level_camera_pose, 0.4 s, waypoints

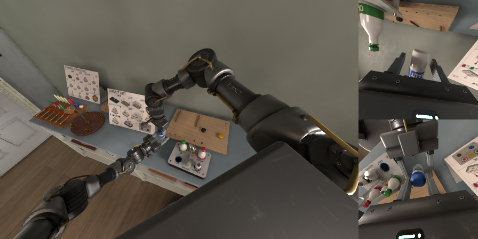R -111 617 426, 0 100 1, -76 0 65, 36. L -103 672 435, 67 14 73, -74 0 68, 64. Base. Camera 816, 0 76 65, 100 0 0
R472654357500600501424500565036 L474668359567514573426500568064 B500500500

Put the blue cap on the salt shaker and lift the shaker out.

R472654357500600501424500565000 L474668359567514573426499568024
